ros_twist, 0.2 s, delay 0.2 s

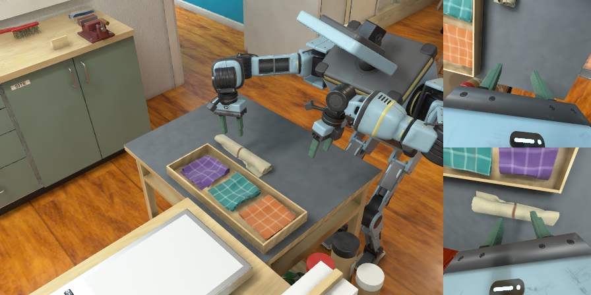R 585 -235 961, 4 16 -99, 35 -93 -13, 54. L 483 77 993, 15 -17 -97, -99 1 -15, 61. Base. Camera 1403 745 1890, -48 -62 -62, -76 65 -6

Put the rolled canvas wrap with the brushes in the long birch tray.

right_twist: {linear: {x: -0.020, y: -0.029, z: -0.022}, angular: {x: -0.11, y: -0.23, z: 0.64}}
right_gripper: {position: 0.057}
left_twist: {linear: {x: 0.031, y: -0.110, z: -0.035}, angular: {x: 0.00, y: -0.07, z: 0.00}}
left_gripper: {position: 0.064}
cmd_vel: {linear: {x: 0.000, y: 0.000}, angular: {z: 0.00}}
